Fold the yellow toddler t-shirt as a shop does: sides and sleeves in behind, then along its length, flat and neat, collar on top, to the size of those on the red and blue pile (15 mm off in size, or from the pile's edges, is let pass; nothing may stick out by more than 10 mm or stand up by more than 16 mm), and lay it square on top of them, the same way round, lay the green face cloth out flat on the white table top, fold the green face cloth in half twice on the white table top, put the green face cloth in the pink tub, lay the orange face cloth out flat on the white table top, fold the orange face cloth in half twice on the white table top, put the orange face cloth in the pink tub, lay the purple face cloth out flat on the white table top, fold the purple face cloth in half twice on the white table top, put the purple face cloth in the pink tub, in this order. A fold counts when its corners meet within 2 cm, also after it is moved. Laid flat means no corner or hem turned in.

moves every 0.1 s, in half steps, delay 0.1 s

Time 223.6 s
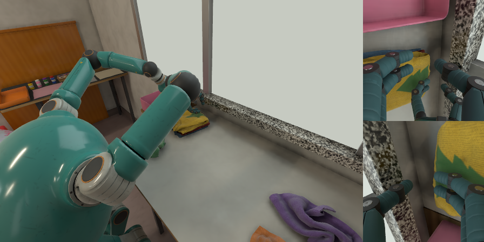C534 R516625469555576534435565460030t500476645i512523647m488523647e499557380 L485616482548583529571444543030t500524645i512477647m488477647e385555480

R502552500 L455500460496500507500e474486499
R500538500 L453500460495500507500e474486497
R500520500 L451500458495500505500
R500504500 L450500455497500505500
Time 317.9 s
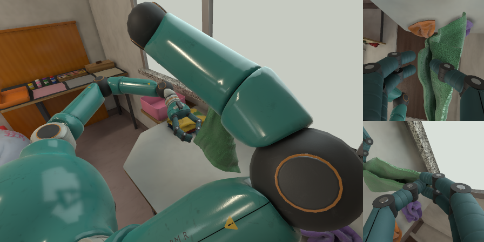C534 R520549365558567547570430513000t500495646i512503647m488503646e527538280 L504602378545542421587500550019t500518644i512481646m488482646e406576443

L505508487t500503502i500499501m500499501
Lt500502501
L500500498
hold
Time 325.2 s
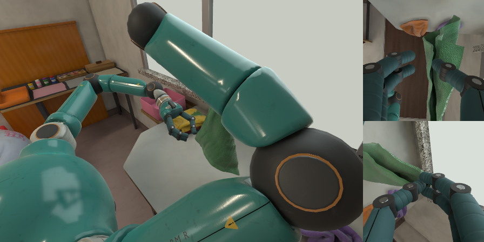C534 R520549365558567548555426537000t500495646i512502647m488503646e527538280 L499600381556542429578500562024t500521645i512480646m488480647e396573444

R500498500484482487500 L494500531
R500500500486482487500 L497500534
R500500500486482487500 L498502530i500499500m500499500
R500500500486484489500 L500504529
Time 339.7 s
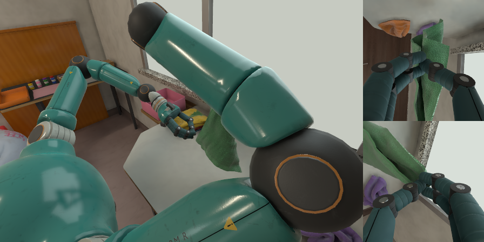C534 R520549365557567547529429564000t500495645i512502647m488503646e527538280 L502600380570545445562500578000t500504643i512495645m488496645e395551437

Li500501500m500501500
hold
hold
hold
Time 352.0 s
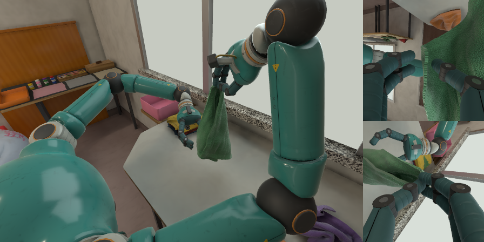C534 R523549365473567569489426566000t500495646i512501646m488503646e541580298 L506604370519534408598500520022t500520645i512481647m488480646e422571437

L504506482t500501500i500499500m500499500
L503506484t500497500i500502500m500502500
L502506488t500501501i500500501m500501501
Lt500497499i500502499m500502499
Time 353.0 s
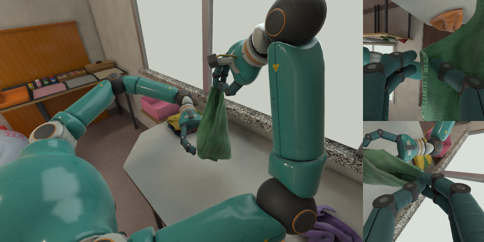C534 R523549365473567569489426566000t500495646i512501646m488503646e541580298 L507605366519534408598500520017t500517646i512483647m488483647e425571436

Lt500494500i500506500m500505500
Lt500494500i500505500m500505500
Lt500495500i500505500m500506500
Lt500494500i500506500m500505500
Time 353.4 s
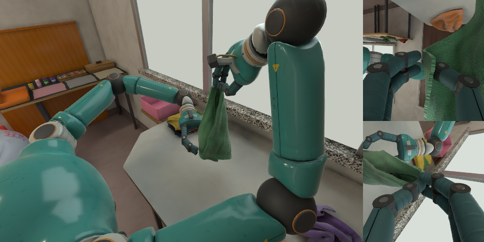C534 R523549365473567569489426566000t500495646i512501646m488503646e541580298 L507605366519534408598500520004t500511646i512489647m488490647e425571436

Lt500494500i500506500m500505500
Lt500494500i500506500m500506500
Lt500493499i500507499m500507499
Lt500496498i500504498m500503498
Lt500491496i500507497m500507497
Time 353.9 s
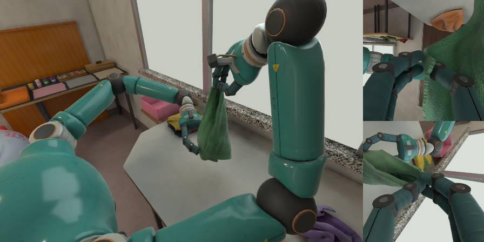C534 R523549365473567569489426566000t500495646i512501646m488503646e541580298 L507605366519534408598500520000t500507647i512493648m488493648e425571436

Lt500489495i500509496m500509496
hold
hold
Lm500508497
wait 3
R506502499497504504500e502498490 L498498508504498501500
R511502498497508505500e506494481 L496494518508494500500
R513504498496512507500e505496476 L497490524511492498500e479474502
R515504499496512509500e504496478 L497492528512492500500e477470502
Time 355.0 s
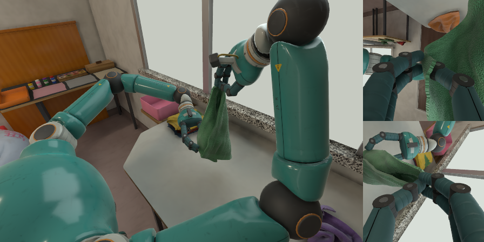C534 R524550364474567569493427568000t500495646i512501646m488503646e541579295 L506605368522538410597499523000t500507647i512493648m488493648e423570436

R515502499496512511500e505492473 L498482528515492499500e487480502
R518510500496514511500e507494467 L496492530514490501500e477476502
R518508500496516511500e505490464 L497486534515488499500e474460497
R516508499493518513500e503490466 L497480534516488499500e474464497
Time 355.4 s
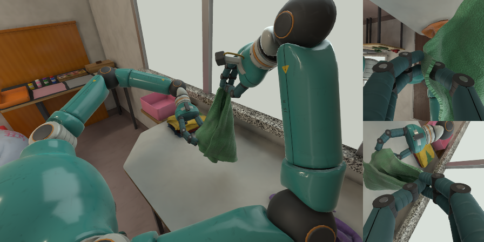C534 R528550364475567570506429570000t500495646i512502646m488503646e543578290 L506602375528546416595496530000t500507647i512493648m488493648e418564436

R518512500493518515500e502496478 L497482534518488500500e474468497
R520512500495518515500 L499482536518488500500
R520512502493518513500 L500480539518488500500
R518512502493520513500 L500478539518488500500
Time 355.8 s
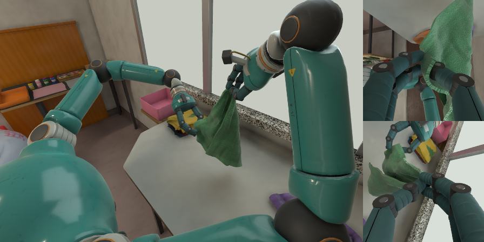C534 R532553364478568570523435572000t500495646i512502646m488503646e543577284 L506599383535557426592491537000t500507647i512493648m488493648e412557436

R518514502493520515500 L500476539519486498500
R518516504493520515500 L501476537519486498500
R517516505493520515500 L501476535520486500500
R517518505493520517500 L503474537520486500500e485484495
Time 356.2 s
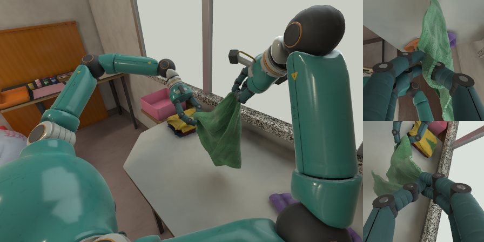C534 R536556365481570569541442570000t500495646i512502647m488503646e543577283 L506594391543566438588485545000t500507647i512493648m488494648e407550434

R518518504493522517500 L503474535520486500500e486494499
R515518505493522515500 L503476535518486500500e488492498
R515518505493520515500 L504474533519488498500e491490496
R515518507493518515500 L506474532519488498500e495492497
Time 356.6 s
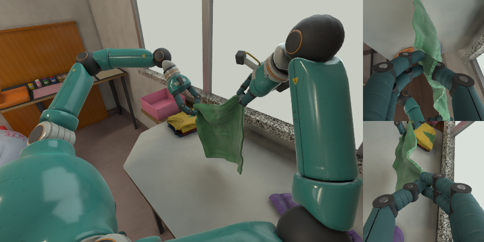C534 R540560366483572568558452565000t500495646i512503647m488503646e544579282 L506588400549574453583477551000t500507647i512493648m488494648e404547433

R513518507493518513500 L506474530518488500500e496494497
R513518507493518513500 L506474530518486500500e498494498
R513518509493518513500 L507474528518488500500e501494496
R511518508495518513500 L507474526516488499500e503496496
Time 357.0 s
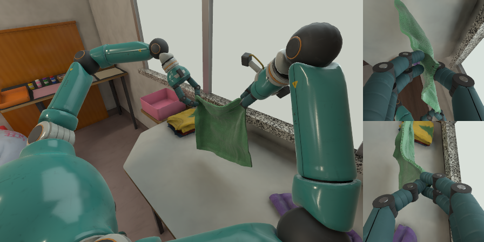C534 R543564368485573566572462559000t500495646i512503647m488503646e544579282 L508582407553579469578469555000t500507647i512493648m488494648e404546432

R509518508495516513500 L506478524515490499500e504500499
R509516508496516511500 L506478522515490499500e507498497
R507516507494514509500 L508480520515490499500e509498496
R505516507494512509500 L509480516513492498500e509496496
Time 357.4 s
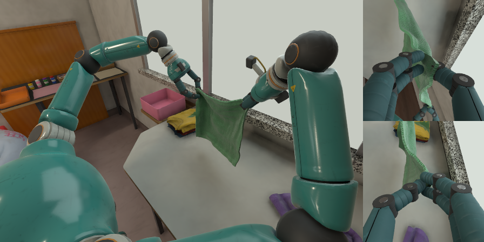C534 R545568369487575565581471550000t500495646i512503647m488503646e544581282 L509577413555582483573463557000t500507647i512493648m488494648e405545432

R505512507496512509500 L505482515510492500500e507496495
R505510507496510507500 L506484513508492500500e507496495
R501508504 L503492507506496499500
R500502502500502502500
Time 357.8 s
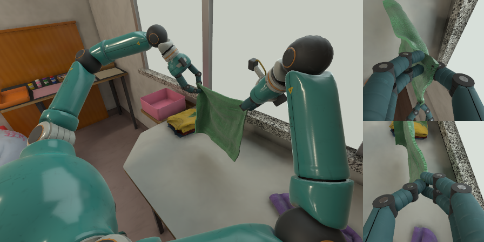C534 R546571371487576564587477545000t500495646i512504647m488503646e544582283 L511574416556582492570458558000t500507647i512493648m488494648e406545431

L500500500
hold
hold
hold
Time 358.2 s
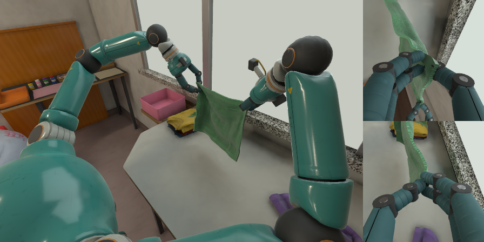C534 R546571371487576564587478544000t500495646i512504647m488503646e544582283 L511574416556582492570458558000t500507647i512493648m488494648e407544431

hold
R502500500
hold
hold
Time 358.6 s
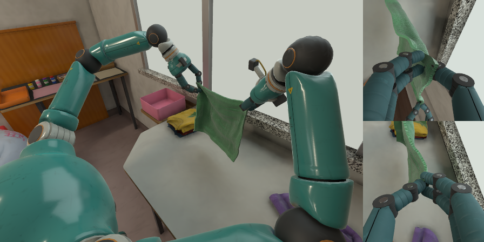C534 R546571371487576564587478544000t500495646i512504647m488503646e544582283 L511574416556582492570458558000t500507647i512493648m488494648e407544431

hold
hold
hold
hold
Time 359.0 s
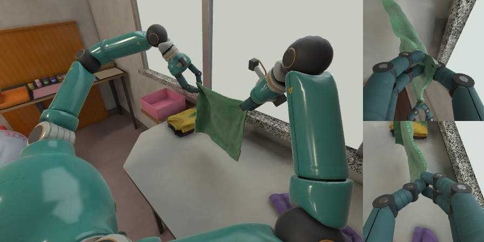C534 R546571371487576564587478544000t500495646i512504647m488503646e544582283 L511574416556582492570458558000t500507647i512493648m488494648e407544431

hold
hold
hold
hold
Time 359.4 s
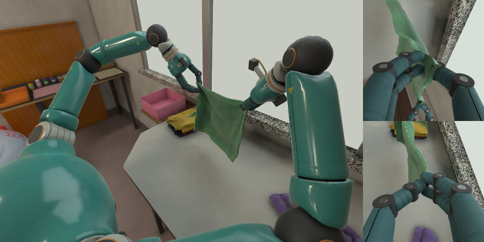C534 R546571371487576564587478544000t500495646i512504647m488503646e544582283 L511574416556582492570458558000t500507647i512493648m488494648e407544431

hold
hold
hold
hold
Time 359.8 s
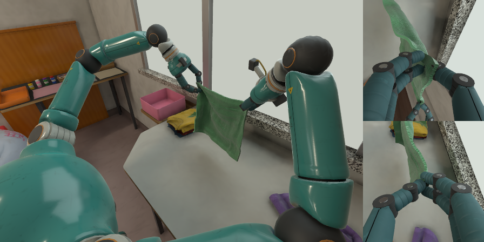C534 R546571371487576564587478544000t500495646i512504647m488503646e544582283 L511574416556582492570458558000t500507647i512493648m488494648e407544431

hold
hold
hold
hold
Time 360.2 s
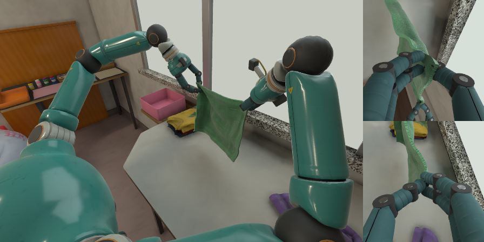C534 R546571371487576564587478544000t500495646i512504647m488503646e544582283 L511574416556582492570458558000t500507647i512493648m488494648e407544431

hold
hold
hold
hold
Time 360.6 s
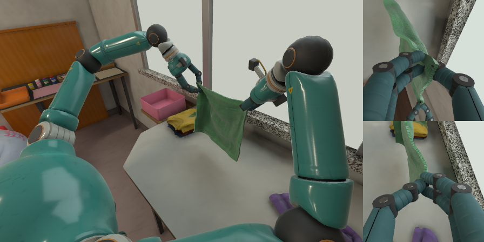C534 R546571371487576564587478544000t500495646i512504647m488503646e544582283 L511574416556582492570458558000t500507647i512493648m488494648e407544431

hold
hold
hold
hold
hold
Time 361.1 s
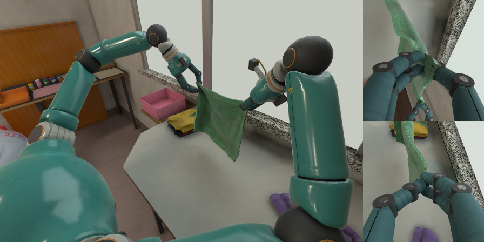C534 R546571371487576564587478544000t500495646i512504647m488503646e544582283 L511574416556582492570458558000t500507647i512493648m488494648e407544431

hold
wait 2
R498500500 L498500500
R489500492500500498500 L489500492e493506507
R481500484 L479500484502500498500e487512512
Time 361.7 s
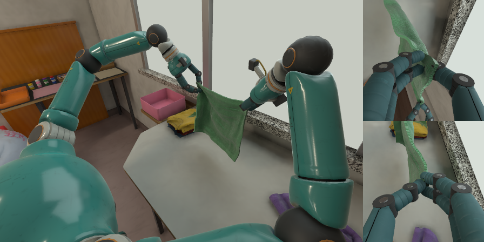C534 R546571371487576564587478544000t500495646i512504647m488503646e544582283 L510574416556582492570458558000t500507647i512493648m488494648e406544431

R474500478501500496500 L472500478e483514513
R472502476501502496500 L470500476502500498500e484514511
R470502476501502496500 L470500476504498499500e486514511
R470502476501500496500 L468502475e486512509
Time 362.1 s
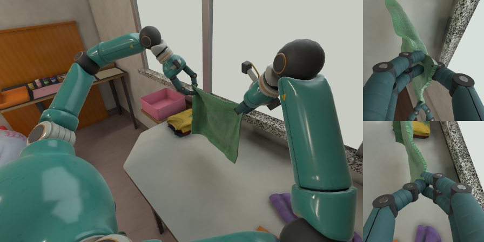C534 R541571367490576565587475543000t500495646i512504647m488503646e544583279 L505574411557582493569456557000t500507647i512493648m488494648e403547433

R469500473501500496500 L465502473502500500500e480506506
R467502473501500496500 L463500472504500499500
R463502470501500496500 L463500470
R463504470501500494500 L463500468504498499500e485506505
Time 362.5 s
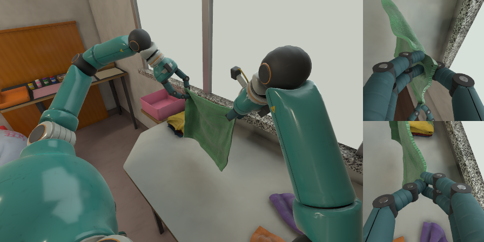C534 R534572361492575565586472543000t500495646i512503647m488503646e545583273 L498574406558581497568454556000t500507647i512493648m488494648e399549435

R463504470501502494500 L462502468504498499500e487508506
R463504470501502496500 L461502470504500499500
R460506467499500496500 L460502467504500499500
R458508465498500498500 L458506465e489506504
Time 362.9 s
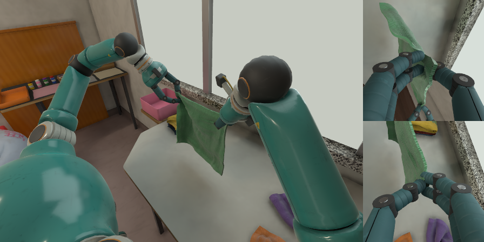C534 R526572354496575566585468541000t500495646i512503647m488503646e544583267 L489574399559581500567451556000t500507647i512493648m488494648e395549436

R454512462 L454510462502498502500
R451516462498502500500 L452516462
R452522462496502497500 L452520462502500502500
R458526467 L458524467502500502500e497508504
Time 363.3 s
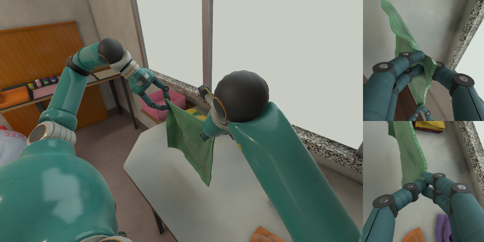C534 R516575346498575566585466541000t500495646i512503647m488503646e543583260 L480576390559581502567450556000t500507647i512493648m488494648e392550436

R474530478498500500500 L472528478502498502500
R487534491496500501500 L488532489499498504500
R505538505495500505500 L507538504497500505500
R519544516495500507500 L521544516495500507500
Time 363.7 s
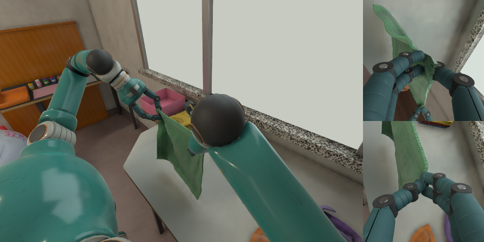C534 R510581341499576564585466541000t500495646i512503647m488503646e542584255 L473582385557582503567451556000t500507647i512493648m488494648e391551437

R530548524495500507500 L530548524495500507500
R533548527495500507500 L533548527495500507500
R533548527495500507500 L533548527495500507500
R535546527495500505500 L533546527495500507500
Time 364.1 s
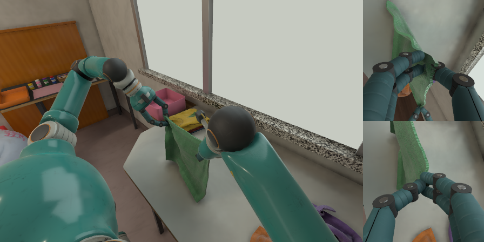C534 R515591346495579561586473542000t500495646i512504647m488503646e543591256 L479593390553585500569457558000t500507647i512493648m488494648e394556439

R537546530495500505500 L535546527495500507500
R537546530495502505500 L537546530495500507500
R539546530495502505500 L538546532493500507500e517520505
R541544531497500505500 L540544533493500507500
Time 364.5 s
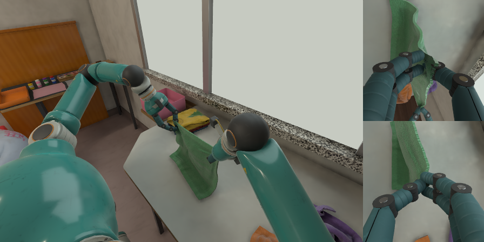C534 R523602352491581558588479543000t500495646i512504647m488503646e543597259 L486603396548588496572463559000t500507647i512493648m488494648e398562441

R540542533497500505500 L540544533495500505500
R540544533495500505500 L540544533495500505500
R540542533495500505500 L540540533495500507500
R538540532497500505500 L538540532495500507500
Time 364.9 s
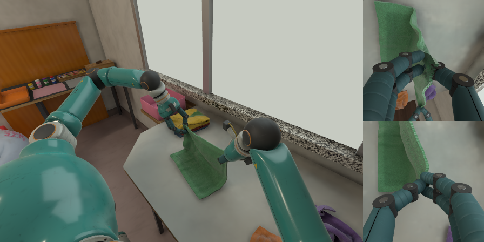C534 R531612359488583555588484544000t500495646i512504647m488503646e543603263 L495613403544590492574470561000t500507647i512493648m488494648e404567441

R539538530497502505500 L537540530495500507500
R539538530495502505500 L537538530495500505500
R538538532495500505500 L539538530495500505500
R538536532495500507500 L539538530497498505500
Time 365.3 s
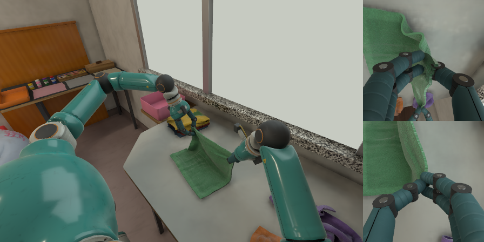C534 R540621366484584552589490544000t500495646i512504647m488503646e543607269 L503622410539591487575477562000t500507647i512493648m488494648e411572441

R537536530495500507500 L537536530497498505500
R537536530497500505500 L535534529495500505500e536514491
R535532529497502504500 L535532529495500505500
R535530527495502505500 L535528527495500505500
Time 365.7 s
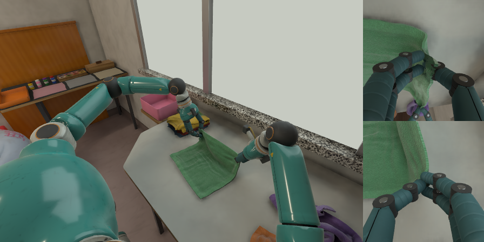C534 R548629373479585548589496545000t500495646i512504647m488503646e543609278 L511630417534593484576483563000t500507647i512493648m488494648e418577440

R534528525495500505500 L532528525497500505500
R532526525497500505500 L530524524497500505500
R528522524497500504500 L526520522497500505500
R526520524497500504500 L525518519497500504500
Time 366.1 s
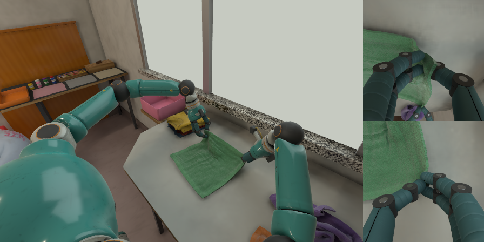C534 R555635378476586545589502545000t500495646i512504647m488503646e542609286 L518636422530593481577488563000t500507647i512493648m488494648e426581437

R524518521 L523516519
R525516519498502502500 L521514518498498502500
R523512517 L520510514
R519512516498500502500 L518510514
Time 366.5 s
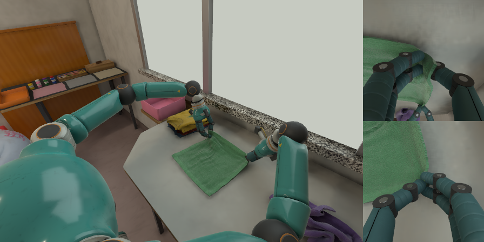C534 R560639383474586544589504545000t500495646i512504647m488503646e541608294 L523640427528594479577491563000t500507647i512493648m488494648e433584433

R518510514 L516508513500500502500
R514508513 L515506509
R509504508 L507502504
L502502502
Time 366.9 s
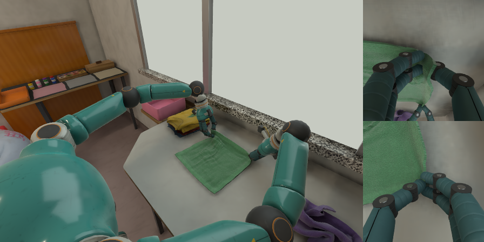C534 R564641386473586542589506545000t500495646i512504647m488503646e539606300 L526641429527594478577493564000t500507647i512493648m488494648e437586430

R500500500500502500500 L500500502
hold
hold
hold
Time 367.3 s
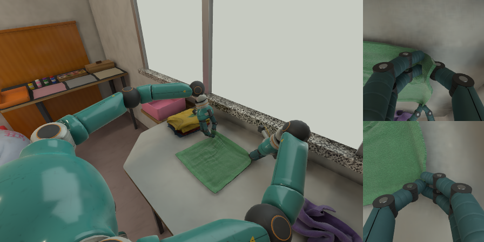C534 R564642386473586543589506544000t500495646i512504647m488503646e539606300 L527642429527594478577493564000t500507647i512493648m488494648e438586430

R502500500m500491496 L502500502t500490496
Rt500509495i500492496m500494497 L504500503t500493496i500506497m500506497
R502500500t500499498i500502498m500503499 L505500503t500501498i500499498m500498498
R504500501t500497500i500503499m500504500 L505500503i500500499m500499499
Rt500489501i500512500m500512501 L504500503t500509499i500491499m500491499
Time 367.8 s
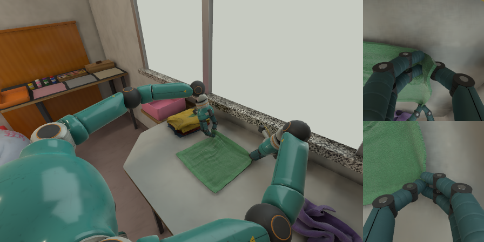C534 R565642386473586543589506544000t500494645i512504647m488504646e539606300 L527642430527594478577493564000t500508646i512493647m488493647e438586429

R504500503t500493501i500507500m500508501 L504500503t500505500i500495500m500495500
Rt500488500i500512499m500511500 L505500505t500511500i500489500m500490500
R504498501t500497500i500503500m500503500 L507500505t500504500i500496500m500496500
R506498499t500493500i500507500m500507500 L507498505t500507500i500493500m500493500
